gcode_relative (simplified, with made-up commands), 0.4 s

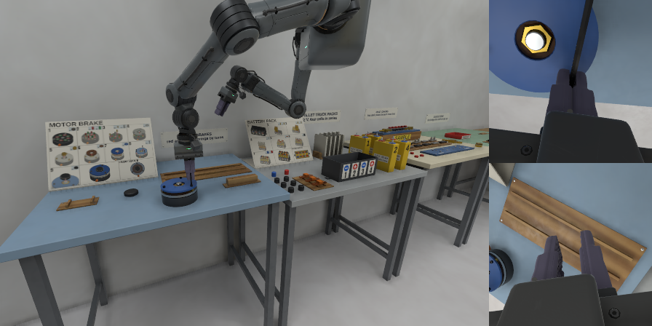R 464 -135 1127, 48 3 -88, -40 -88 -25, 22. L 504 263 939, 0 -1 -100, -92 -40 0, 5. Base. Camera 247 1026 1238, 7 -95 -31, -100 -8 0

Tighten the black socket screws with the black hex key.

T2 G91 G1 X0.0 Y-0.1 Z-3.2 A0.0 B0.0 C0.0 S0.1
